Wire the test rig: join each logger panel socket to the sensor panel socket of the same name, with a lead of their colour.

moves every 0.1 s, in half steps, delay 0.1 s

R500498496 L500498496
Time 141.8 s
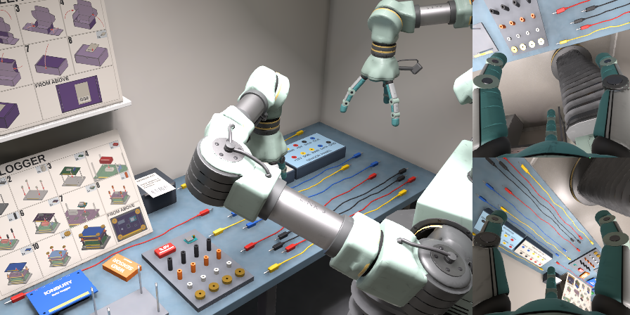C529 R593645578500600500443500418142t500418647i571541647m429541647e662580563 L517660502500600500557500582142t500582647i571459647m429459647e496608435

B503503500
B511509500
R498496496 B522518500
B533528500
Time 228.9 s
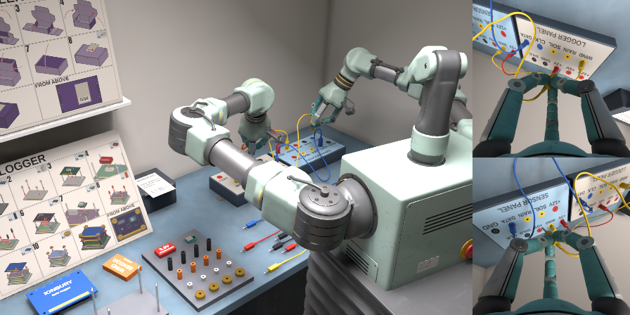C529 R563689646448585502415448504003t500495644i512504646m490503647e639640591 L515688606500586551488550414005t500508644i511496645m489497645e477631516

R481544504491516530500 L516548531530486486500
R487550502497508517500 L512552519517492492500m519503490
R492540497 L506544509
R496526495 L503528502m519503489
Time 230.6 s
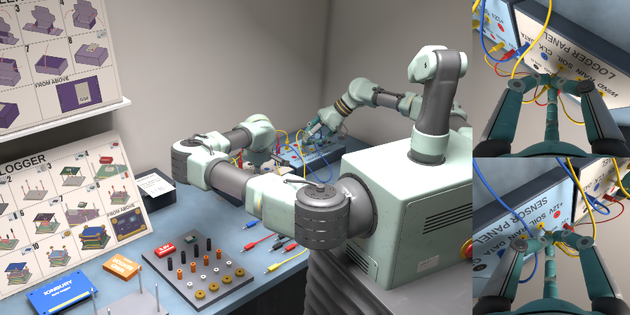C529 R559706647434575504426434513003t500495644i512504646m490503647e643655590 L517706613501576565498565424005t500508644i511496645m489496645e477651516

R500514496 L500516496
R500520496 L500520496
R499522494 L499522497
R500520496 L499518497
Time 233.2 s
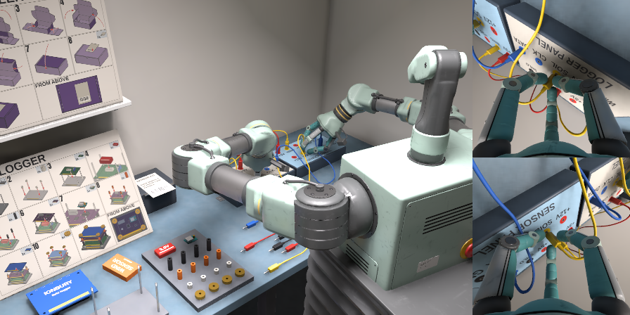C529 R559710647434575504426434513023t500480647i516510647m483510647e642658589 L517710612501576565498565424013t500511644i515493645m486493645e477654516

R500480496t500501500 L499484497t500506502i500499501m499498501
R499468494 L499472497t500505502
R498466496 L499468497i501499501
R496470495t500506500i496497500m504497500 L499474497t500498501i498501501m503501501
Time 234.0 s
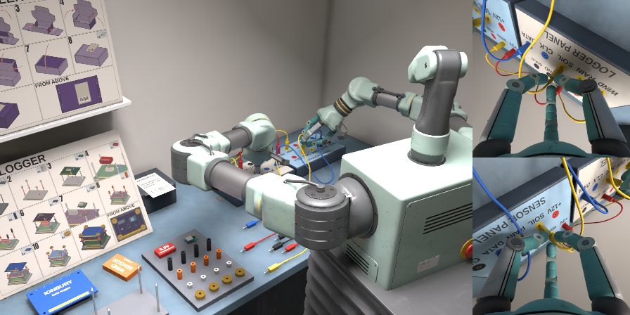C529 R559705647434575504426434513011t500488647i512507647m488507647e643655590 L517705612501576565498565424011t500513647i512493647m488493647e477651516

Ri495497500m505497500 Lt500495500i496502500m505503500
Rt500500499i496497500m502499500 Lt500501500i495503500m505503500
Rt500506497i492495496m507495496 Lt500498499i498501499m503501499
Rt500518490i478487483m522487484 Lt500492496i491506495m510506494
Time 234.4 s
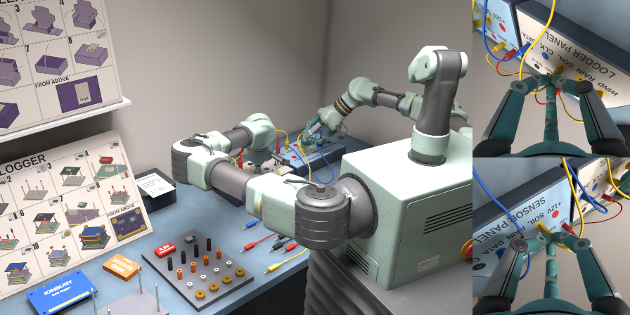C529 R559705647434575504426434513003t500491646i509505648m491505648e643655590 L518705612501576565498565424005t500510647i509494648m491495648e477651516

Rt500521488i474486479m526486480 Lt500490496i490506494m511506493
Rt500515491i480489485m520489485 Lt500491496i489506493m512506493
R498500496t500510495i486492491m514492491 L498500499t500495498i492504495m508504495
R498502496t500505498i491495495m509495495 L498504499
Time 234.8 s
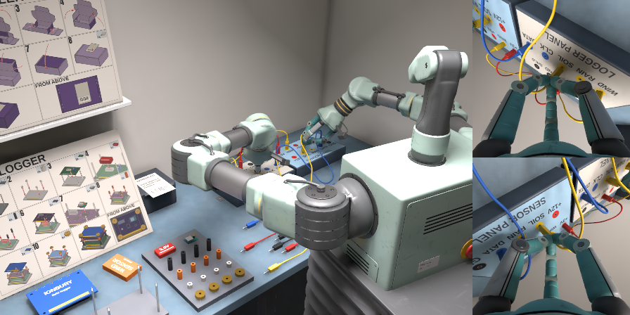C529 R559705647434575504426435513000t500495645i506504646m493504646e643655590 L518705612501576565498565424001t500507646i509495647m493496647e477651516

R500512496t500503499i494496496m506497497 L499512497
R502522497 L499522494
R505534496e488514500 L500534493
R505542496m507496496 L498542492
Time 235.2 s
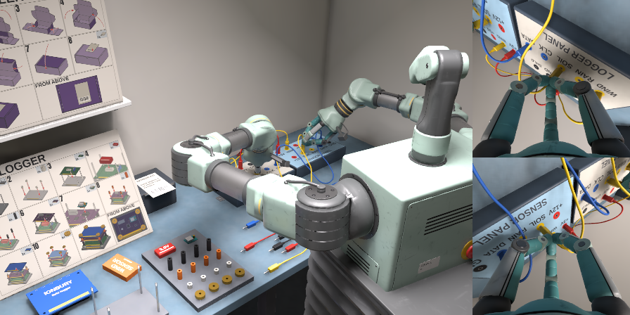C529 R559706647434575505426434513000t500495645i507504646m493505646e643656590 L518706612501576565498565424000t500504645i508494647m492495647e477652516

R506546494 L498542492
R506552494 L500542493
R504548498 L499542494
Li493508496
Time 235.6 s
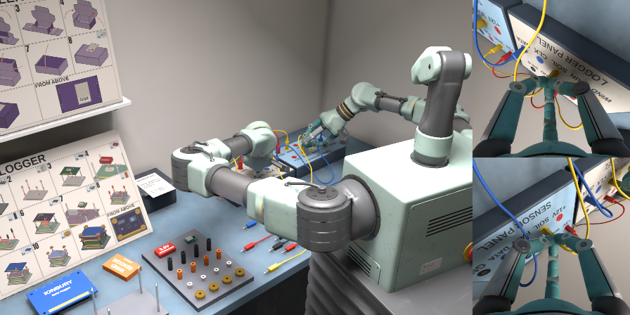C529 R560708646432573506428432513003t500498644i508509647m491510647e643657589 L518708611501574567498567426002t500502644i508491647m492491647e476655515

hold
hold
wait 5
R494520499t500499500i493493496m508492496 L500522504t500501500i493508496m508509495e510496511
R489508498t500493501i499496498m502495497 L499510509t500507501i499504498m502505497e510486514
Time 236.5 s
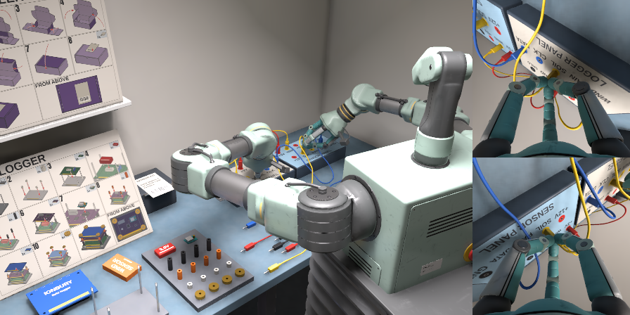C529 R560709647432573506428432513003t500498644i508508647m491510647e643658589 L517709610501574568498568426003t500502644i508490647m492490647e476656515

R487498499t500485502i506500499m495499499 L500498512t500515502i506500499m494500499
R487490499t500484502i509503500m491501500 L499492509t500517502i509498500m490498500
R490486496i510505501m490503501 L500486504i510497501m489497501
R499476494i508504501m491502501 L501476498t500505501m493499501
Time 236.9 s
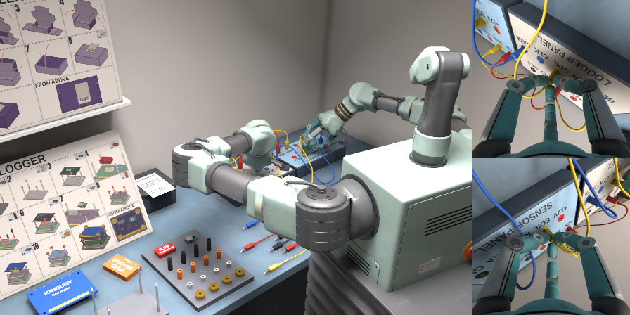C529 R559709647434575504426434513013t500485646i512507646m488508646e642657589 L517709612501576565499565424013t500515646i512491645m488491646e477653516

R507458488i503502500m497501500 L503456488t500502501m497499501
R514440485501498498500t500499500 L504442479499500502500t500501500i501499500m500499500
R519430477506494487500i499500500m501500500 L506432468488504504500
R528430470509488475500 L507432455476510509500
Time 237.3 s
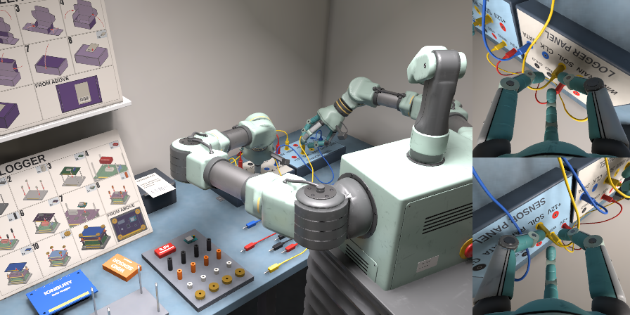C529 R559703646434575504425435513027t500480646i519511646m481510647e644654590 L517703612501576565498565424026t500521647i519490646m481490647e476649516

R541438457512480462500 L511440436462514512500
R554446447514476455500e517426499 L515448415456516515500e508446505
R571460431517474450500e529426495 L519460394450518516500e512414500
R583470420518474445500 L523472376447520517500e516416501
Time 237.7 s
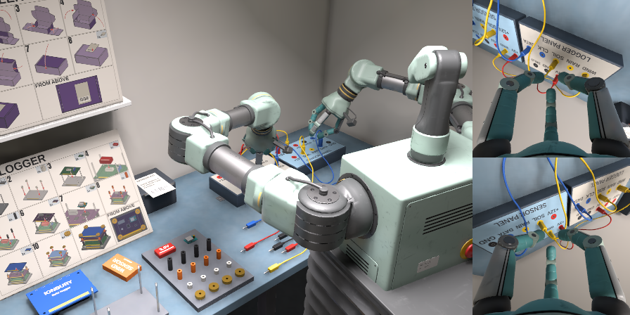C529 R566693640449586504414449501026t500479646i518511646m482510647e649643590 L519693602499587550489550414026t500521646i518489646m482489647e476636516

R594484410519472443500 L524484359443520519500
R601496402518470441500 L527498347441520520500
R605514400519468439500 L526514342440520521500
R607526399519468436500 L527526340438522520500
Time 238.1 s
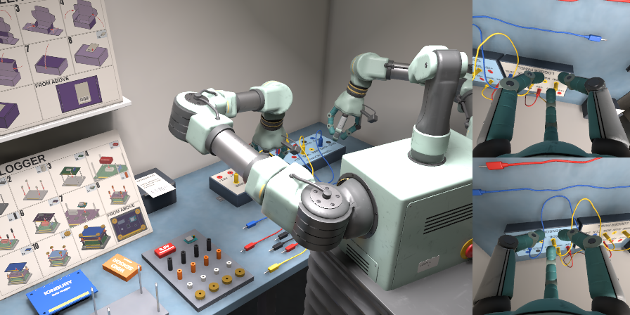C529 R583690626479597509404481482026t500479646i518511646m482510647e658631588 L523690578494598520475518405026t500521646i518489646m482489647e479621515

R606538401519468436500 L526538342438522520500
R601546405517470438500 L524546348439522519500
R593554414518470441500 L522556358441520520500
R584560422517472442500 L519562371443520519500
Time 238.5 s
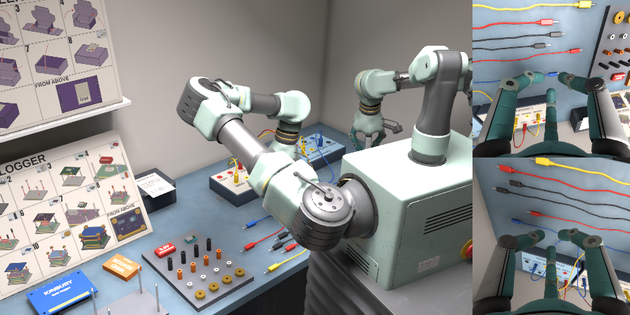C529 R602696610513597520409520464026t500479646i518511646m482510647e663625586 L527696550482597486462480410026t500521646i518489646m482489647e484615518

R572564434516472444500 L517568390446518518500e553550554
R560566445516474448500 L512568409450518516500
R547564459514478455500 L507566429454516514500
R534558472513482461500e426540517 L504558448462514512500
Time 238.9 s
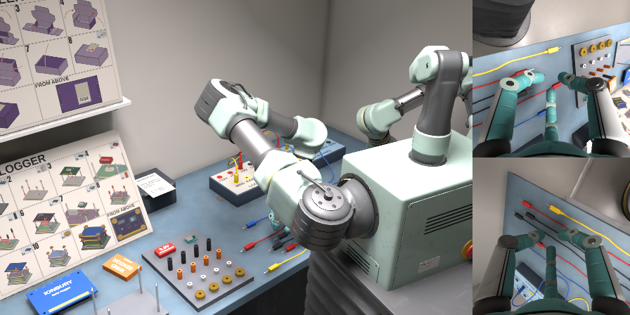C529 R618708598542583536431555453026t500479646i518511646m482510647e653626588 L530708527467584456456445429026t500521646i518489646m482489647e496624529

R521538482507488474500e455542512 L501540468476508509500
R509520489e480536506 L502522482488504504500
Re499520502
hold
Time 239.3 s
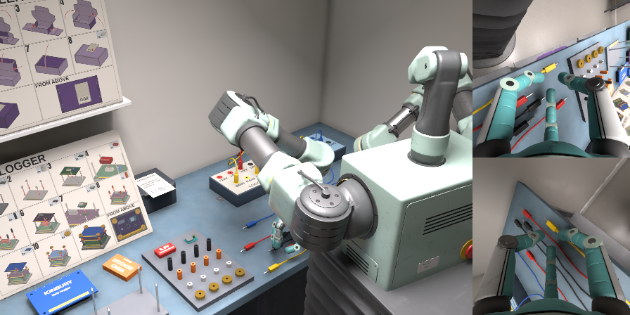C529 R622714595550575543443566451026t500479646i518511646m482510647e647631590 L530715522461575447456434440026t500521646i518489646m482489647e500629532

hold
hold
hold
L499498497
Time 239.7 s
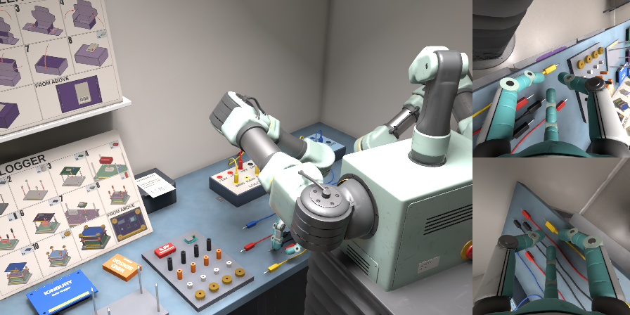C529 R622715595551575543443566451026t500479646i518511646m482510647e647632590 L530715522461575446456433440026t500521646i518489646m482489647e500630532

hold
L498498496
hold
hold
R524510518 L483510471500476500500t500501500i501500500m499500500
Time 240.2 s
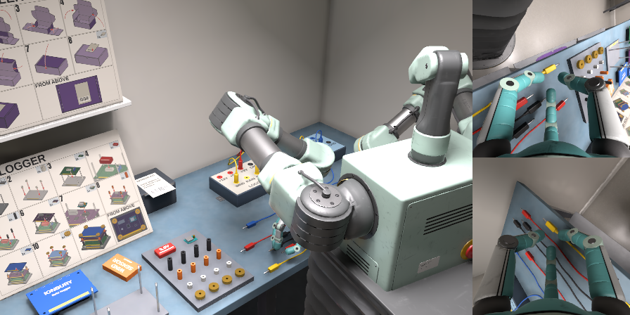C529 R622715595550575543443566451026t500479646i518511646m482510647e647632590 L530715522461575446456434440026t500521646i518489646m482489647e500630532

R544522535 L471522449500458500500
R544526535501500498500 L469532448500458500500
R522518518 L482534468
R505510503 L492528486
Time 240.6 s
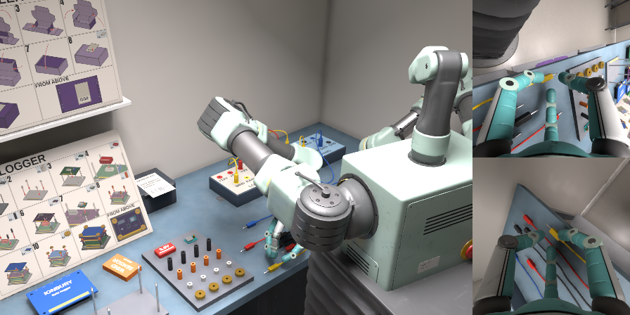C529 R627718600551575543443566451026t500479646i518511646m482510647e655636589 L527718516471575440467433433028t500522646i519489646m481489647e492632528

R501508498 L498520496t500496500i497502500m504502500
R501508498 L500510500i496502500
R501510498 L502506501t500496500
R501510498 L500504500t500499500m502501499
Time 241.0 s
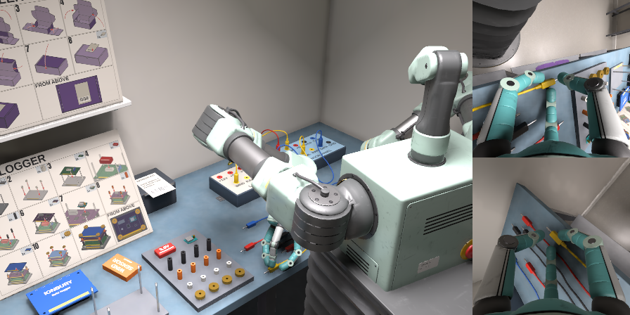C529 R628720601551575543444567451026t500479646i518511646m482510647e655638589 L526723514473575439469433432023t500519646i518490646m483490647e491636528

R501510498 Lt500495498i493504497m507504497
R499510497 L499504497t500498499i498501499m503502499
R499512497 L499506497t500494497i492504496m508505496
R496514495 L501508498t500491496i488506493m512507493
